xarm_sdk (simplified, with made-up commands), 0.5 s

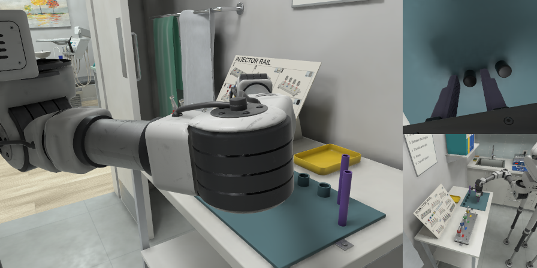R 623 -100 20, 0 0 -100, -10 -100 0, 31. Base. Camera 155 -544 370, 57 76 -32, 79 -61 -5
arm.set_servo_cartesian([622.6, -100.0, 20.2, -180.0, 0.2, -5.5])
arm.set_gripper_position(236)
base.move(0.0, 0.0, 0.0)

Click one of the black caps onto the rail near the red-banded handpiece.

arm.set_servo_cartesian([622.6, -100.0, 17.2, -180.0, 0.1, -5.5])
arm.set_gripper_position(74)
base.move(-0.1, -0.1, 0.0)
